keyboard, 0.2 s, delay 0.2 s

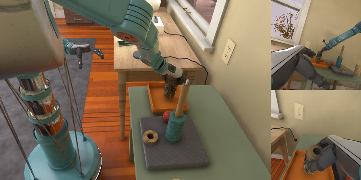R 198 547 734, 10 90 43, 97 0 -22, 48, tips 16 15 124, 21 77 125, 3 78 125. L -202 517 828, 48 36 -80, -86 36 -36, 96, tips 15 12 123, 21 -106 124, 4 -106 125. Base. Camera 674, 3 64 76, 100 -4 0

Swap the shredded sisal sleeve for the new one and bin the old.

R> f5 x15
